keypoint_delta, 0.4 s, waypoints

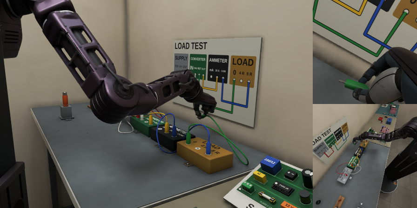R 164 234 885, 7 93 36, 85 -25 46, 2, tips 14 29 104, 14 50 105, 5 38 53, -9 36 47, -18 35 43. Base. Camera 337, 0 21 98, 100 0 0

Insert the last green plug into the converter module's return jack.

R465472503555502459546501456t500506499i500492497m500500501r500500501l500500500
